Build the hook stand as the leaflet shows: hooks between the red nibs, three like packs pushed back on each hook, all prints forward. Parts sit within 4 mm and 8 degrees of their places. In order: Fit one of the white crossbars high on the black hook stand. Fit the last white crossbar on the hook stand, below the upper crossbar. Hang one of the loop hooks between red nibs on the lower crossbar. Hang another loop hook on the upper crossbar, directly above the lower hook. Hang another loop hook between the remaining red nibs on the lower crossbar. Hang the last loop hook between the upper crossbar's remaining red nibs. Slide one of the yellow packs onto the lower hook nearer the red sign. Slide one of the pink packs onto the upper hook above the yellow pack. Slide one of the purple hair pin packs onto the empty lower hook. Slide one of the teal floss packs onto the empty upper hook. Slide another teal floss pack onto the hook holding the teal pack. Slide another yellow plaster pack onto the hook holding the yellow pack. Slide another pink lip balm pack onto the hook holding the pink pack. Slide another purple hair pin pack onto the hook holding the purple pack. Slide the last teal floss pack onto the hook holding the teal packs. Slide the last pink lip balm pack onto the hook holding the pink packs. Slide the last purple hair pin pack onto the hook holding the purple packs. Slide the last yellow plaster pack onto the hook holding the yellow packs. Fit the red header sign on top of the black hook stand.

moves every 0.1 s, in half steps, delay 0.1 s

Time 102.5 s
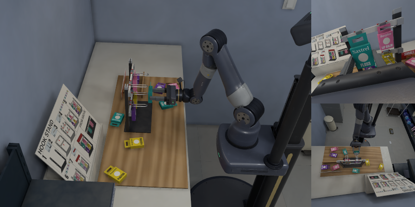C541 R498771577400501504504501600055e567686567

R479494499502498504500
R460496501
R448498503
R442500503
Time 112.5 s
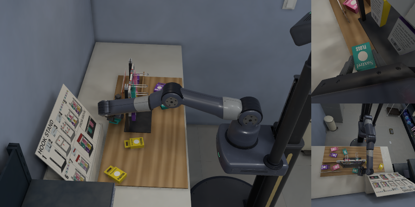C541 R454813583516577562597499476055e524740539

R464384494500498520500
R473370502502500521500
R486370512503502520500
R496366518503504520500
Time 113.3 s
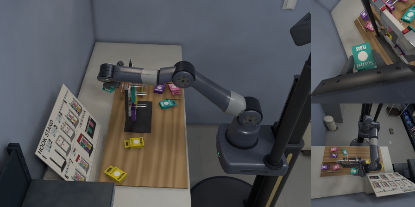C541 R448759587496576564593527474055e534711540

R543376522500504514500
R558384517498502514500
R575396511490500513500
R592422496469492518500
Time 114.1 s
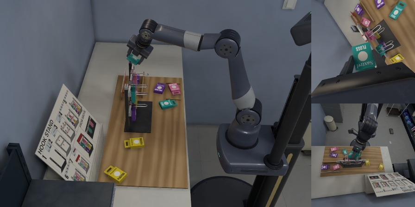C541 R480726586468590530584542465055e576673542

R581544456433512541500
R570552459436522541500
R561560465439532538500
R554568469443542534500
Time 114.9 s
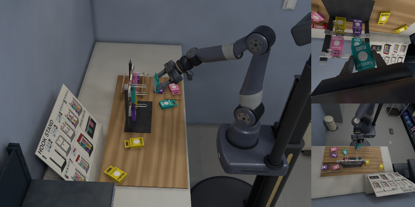C541 R506754572424564492525518405055e606665536

R468588525474540498500
R465558522483526498500
R475530515492516500500
R486510509
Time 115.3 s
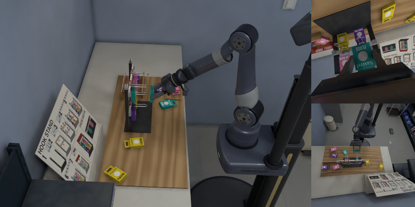C541 R500771576423564501498500400055e592668545

R494500503500502500500
R500498500
hold
hold
hold
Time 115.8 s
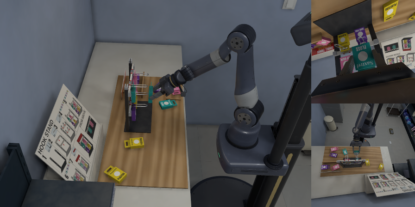C541 R499772577424564503496500400055e590669546

R494496500500498497500
R484496502
R470498502500498497500
R460498501
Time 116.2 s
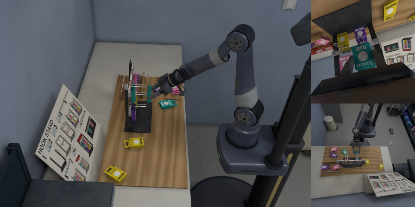C541 R496771577425566502498500400055e588669547

R453498503
R452500501
R458500501
R466500501
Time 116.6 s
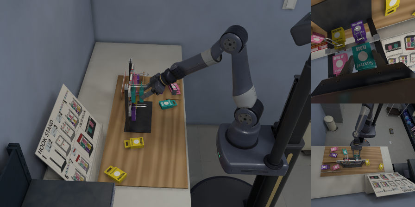C541 R487772577425566502498500400055e583671548

R480502500
R493502502500500500511
hold
hold
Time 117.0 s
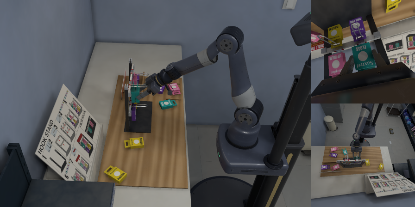C541 R483772578425566501498500400059e580673549

hold
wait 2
R508496500
R520494500
R534488499
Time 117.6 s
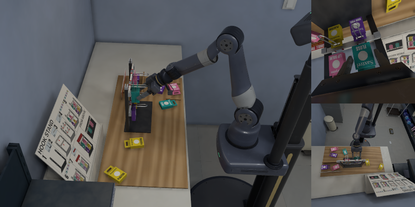C541 R483772578425566501498500400066e580673549

R545484493501498499504
R562486470506484497500
R571496446513468495500
R555516414521454492500
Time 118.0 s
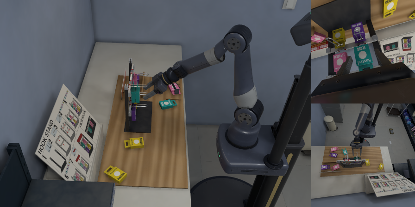C541 R493769575426567499503502400070e588669546

R523536389528442491500
R499546383529434489500
R483546390529432489500
R472544399529430489500
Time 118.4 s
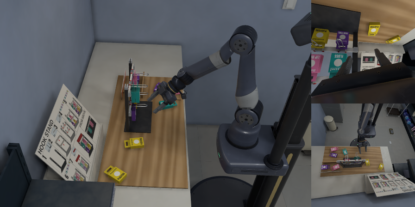C541 R500775553434573483543518411070e590668541

R467540405529430489500
R464538410529432489500
R461536416529432489500
R459534422529434489500
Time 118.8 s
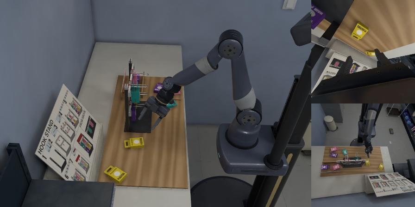C541 R493785532453583471582530451070e576673538

R457534423531432491500
R453534425531432491500
R450536425529432489500
R447538425529434489500
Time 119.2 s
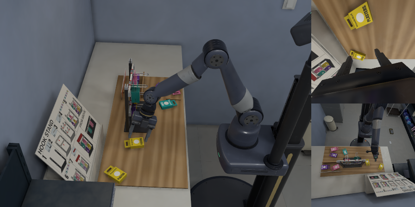C541 R483793515475593473596527506070e561681531

R444538425530434492500
R442542425527436492500
R443546426527440492500
R452548437522450494500
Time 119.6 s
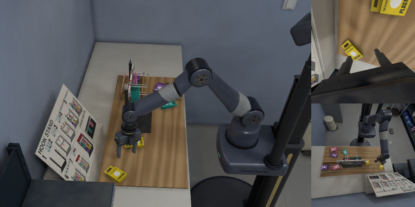C541 R470802498494599487581513557070e544697519

R462546450517462497500
R478540468511474497500
R490528485506486500500
R497514494501494501500
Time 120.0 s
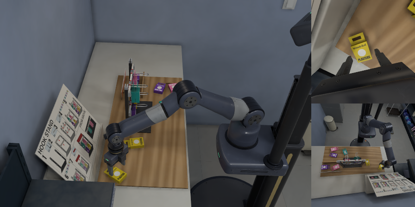C541 R462812487501600500560499580070e534715508

hold
hold
hold
hold
hold
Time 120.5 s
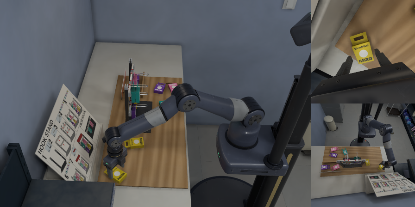C541 R461814486501600501558499582070e534717507

R503508503
R504520504
R504528504
R503528503
R503522500
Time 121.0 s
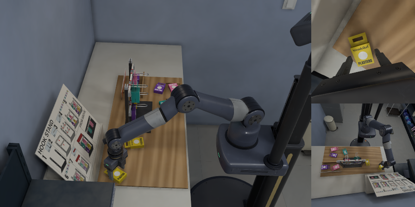C541 R462818486501600501558499582070e533719507

R503512500
hold
hold
R501498501500498500483
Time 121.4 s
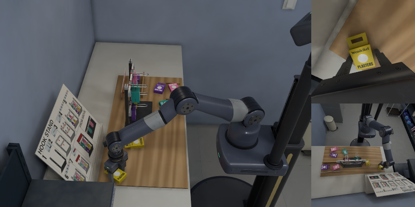C541 R462822486501600501558499582070e532721507

hold
hold
hold
hold
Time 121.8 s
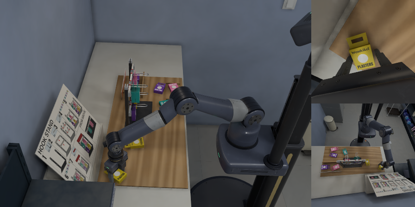C541 R462822486501600501557499582070e532721507

hold
hold
hold
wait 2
R501490501
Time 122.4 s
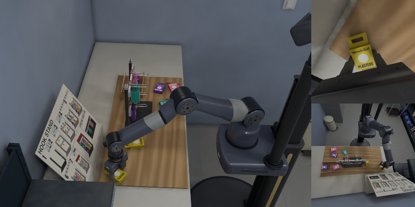C541 R462822486501600501557499582055e532721507

R501476501
R503456503497504500500
R504440507494510500500
R513418518484532496500
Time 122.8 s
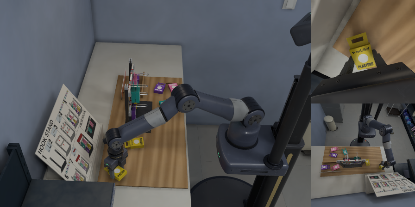C541 R462815486501600499559500581055e533718508

R528404529473554491500
R539410543470566485500
R548426548470568479500
R549442550470568477500
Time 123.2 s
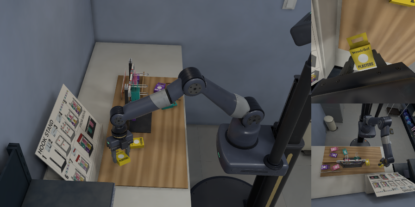C541 R468797493504598480586506550055e540703517

R549450550470568474500
R548458548470564471500
R545462548471564470500
R544466547472564468500
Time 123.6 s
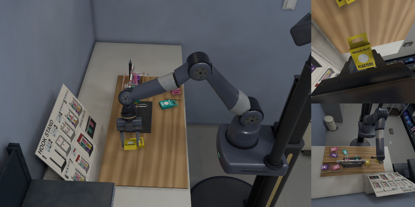C541 R478786504507589456600493501055e547693529

R542468546471562467500
R539472546468562467500
R535476544468560467500
R534478546469558465500
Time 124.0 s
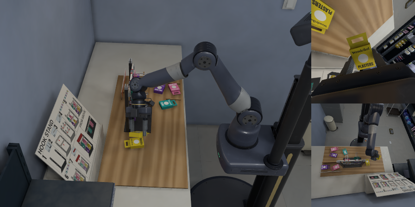C541 R487780513500576435585465460055e554687539

R532478547468560464500
R531482546465558464500
R529484547464558465500
R527488547464556465500
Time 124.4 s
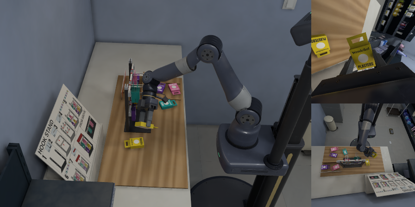C541 R493776524486559421547433442055e560684548

R525490549462554464500
R524492550460554464500
R521494550458552466500
R521496553457552467500
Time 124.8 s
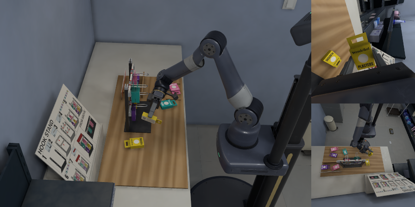C541 R498774534464541416502411455055e565683557

R520498555457552467500
R518502556454552467500
R516506559451550470500
R516508562450550471500
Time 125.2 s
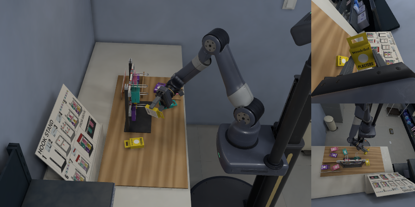C541 R502774547440526424468406493055e568684565

R514510563448550473500
R513516565447548474500
R512520569446548476500
R509524572446546479500
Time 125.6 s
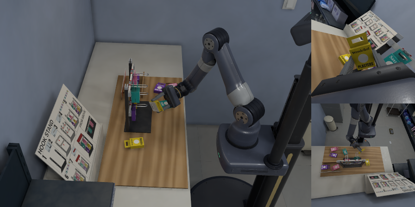C541 R505777561419513443456421544055e571688574

R507530576443546482500
R505538582443548484500
R502544588443548487500
R495556595440546490500
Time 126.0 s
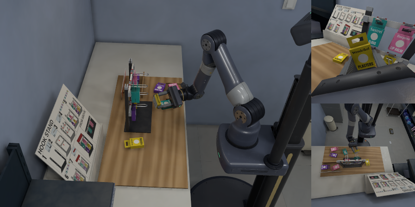C541 R506784578405507471471455585055e570695584

R488564596440544496500
R479564585452538501500
R470558569466528504500
R470542540480514503500
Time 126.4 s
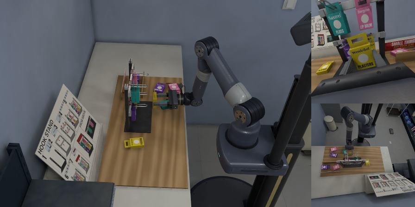C541 R503798598400503499499494600055e566710594

R474524516492506503500
R486508503497502503500
hold
R500498500
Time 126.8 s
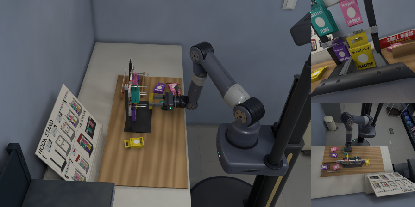C541 R498803602400501503503501600055e561718595

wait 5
R500498497
hold
hold
R501500499
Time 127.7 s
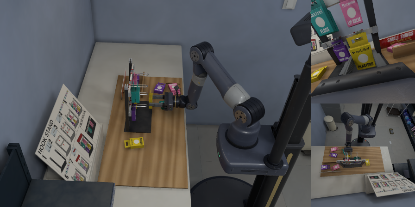C541 R498803602400501503503501600055e561718595

hold
R499498499
R490498499
R477498498501500501500
R459498500
R446500501
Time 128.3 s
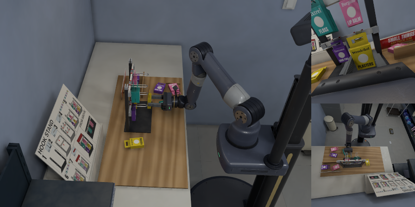C541 R495803602400500503503500600055e559718594

R445500500
R450500500
R469502501
R487504499500500500511
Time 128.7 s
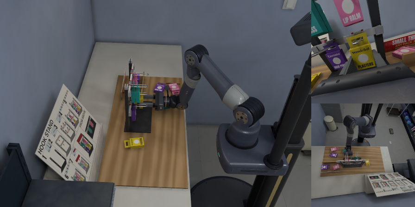C541 R483803602400500503503500600055e553720589

R497502500
hold
hold
hold
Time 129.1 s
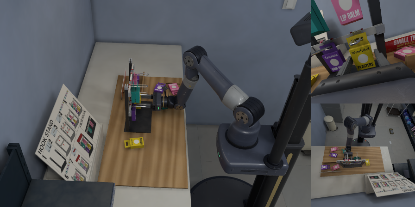C541 R482804602400500503503500600066e552720589

hold
R510498498
R521498498
R534498499
R547498500503498497504
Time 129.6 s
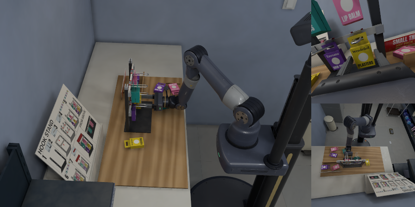C541 R484804602400500503503500600066e553720590

R562500507515488487500
R573500520531478477500
R570500531543470466500
R562500540549464461500
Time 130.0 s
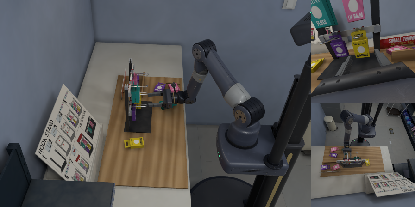C541 R498804605401513493491485598070e563714595

R553502545550462459500
R549502547551464458500
R546502547551464458500
R545502548551464458500
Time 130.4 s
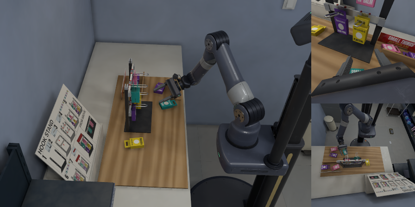C541 R511804616417551478452456576070e579699594

R544504550551464458500
R541504550551464458500
R539504551551464458500
R541504553551464458500
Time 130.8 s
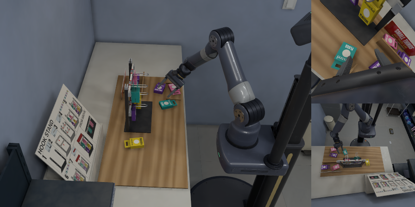C541 R519805626440578483424452545070e581694590

R542504557550464459500
R542504560550464459500
R541506564550464459500
R541510567550464459500
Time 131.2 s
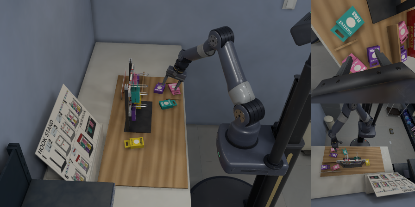C541 R529806642472596507404472500070e579691586

R537520560544468462500
R531528549536474468500
R519528532525482480500
R509522511514490488500
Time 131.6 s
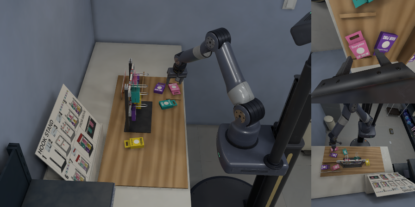C541 R535810653489595529403496477070e576694586

R503512500
hold
hold
R503500497
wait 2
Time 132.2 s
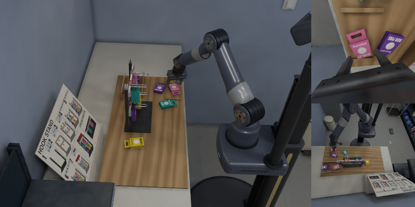C541 R536813654492594532403500474070e574695587

hold
R501512499503500500500
R501524499
R500532500
R500530500
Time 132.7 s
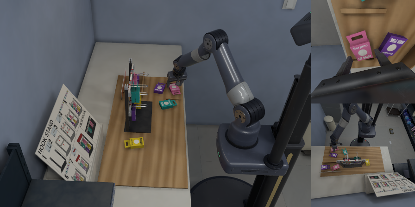C541 R536816654492594533403501474070e573697588

R501522499
R501510499500498500500
R501504499
hold
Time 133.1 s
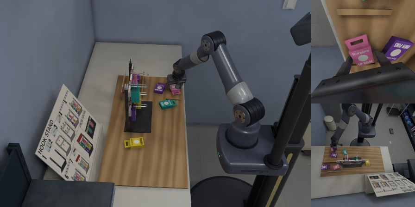C541 R536821654492594533403500474070e572700590

hold
R501500499500500500483
hold
hold
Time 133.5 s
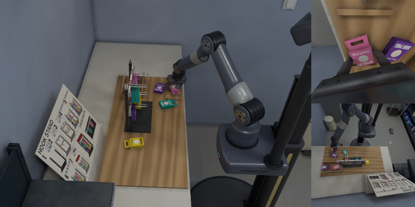C541 R536821654492594533404501474064e572700590

hold
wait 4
R501490499
R501478499
R500460497500502500500
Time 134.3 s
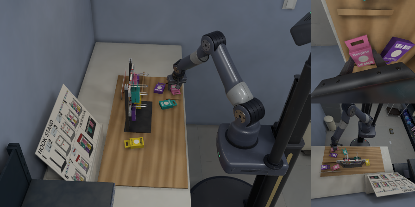C541 R536820654492594533404501474055e572700590

R498444493496506504500
R491428472479522516500
R483420448463538531500
R474426434454546536500
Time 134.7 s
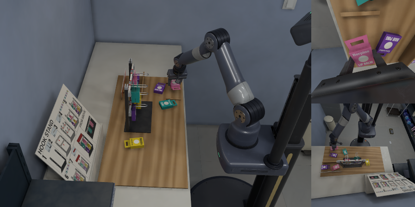C541 R535807650487596524401490486055e578690584

R470440430454546536500
R467450430453546538500
R467454433453548538500
R467456436453546538500
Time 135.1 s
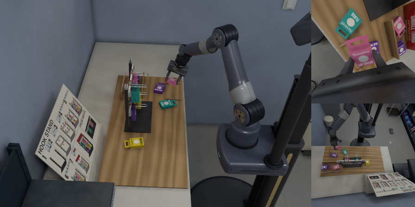C541 R529795637468595502408468523055e583685580

R466456437453546538500
R465458439453548538500
R462460439453548538500
R462460439453548538500
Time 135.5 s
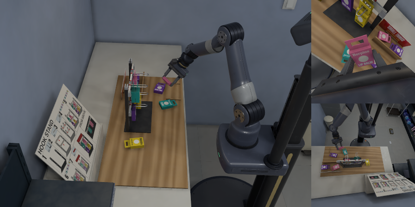C541 R521786623441580488434461564055e587681576

R458458440453546538500
R452458440453546538500
R449460443454546536500
R445464450460542533500
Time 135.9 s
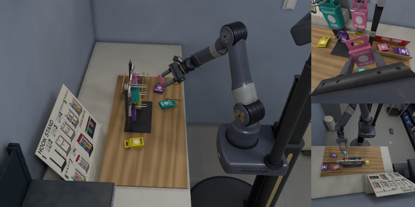C541 R512777610418556490472476593055e588678571

R445472462468534528500
R457484478478522517500
R472492492488512510500
R486496498494506506500
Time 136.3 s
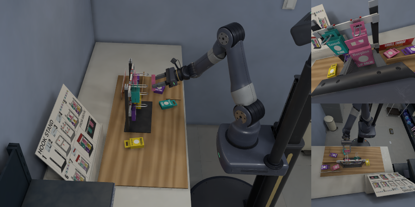C541 R501771602407538501500498600055e584677567

hold
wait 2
R500498500
hold
hold
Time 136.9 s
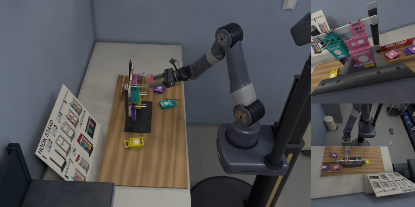C541 R499771602407536503503500600055e582678567

hold
R493498502500500503500
R484498502
R470498502
R460498501
